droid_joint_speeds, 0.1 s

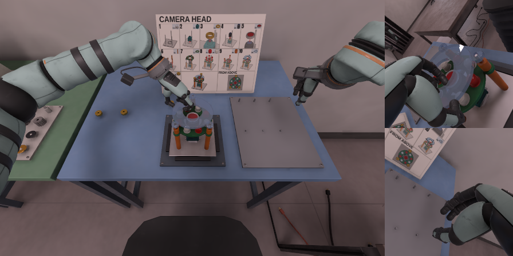R joints 124 91 -113 133 -136 82 -112, 448 -288 203, 0 0 -100, 94 -35 0, 23, tips 13 22 105, 20 57 105, 5 57 105. L joints 80 44 -61 88 142 -88 -30, 463 39 139, -5 -2 -100, 37 93 -4, 17, tips 12 -19 91, 14 -58 92, 5 -38 52. Torso joints 251. Base. Head 0 48. Camera 132 -1 508, 57 0 -82, 0 -100 0

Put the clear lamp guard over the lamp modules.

[0.00, 0.00, 0.00, 0.00, 0.00, 0.00, 0.00, 0.72, 0.000, 0.000, 0.000, 0.000, 0.000, 0.000, 0.000, 0.000, 0.000, -0.04, -0.01, 0.00, -0.01, -0.04, 0.02, -0.03, 0.98, 0.000, 0.000, 0.000, 0.000, 0.000, 0.000, 0.000, 0.000, 0.000, 0.000, 0.000, 0.000, 0.00, 0.00, 0.00]
